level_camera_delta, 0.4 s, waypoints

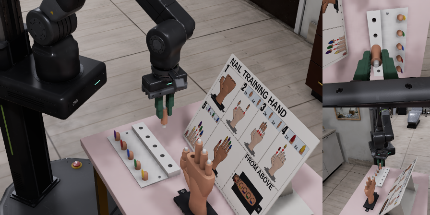R 11 828 1095, -1 100 0, -88 -1 -47, 18. Camera 1018, 0 60 80, 100 0 0

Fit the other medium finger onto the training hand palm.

R554452386500500500483
